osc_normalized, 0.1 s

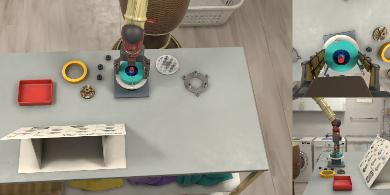R 578 -32 94, 0 0 -100, 9 -100 0, 107. Base. Camera 1419 79 1522, -46 -2 -89, -14 99 5

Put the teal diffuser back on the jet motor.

[0.002, -0.001, 0.004, 0.000, 0.000, 0.000, -0.84, 0.000, 0.000, 0.000]
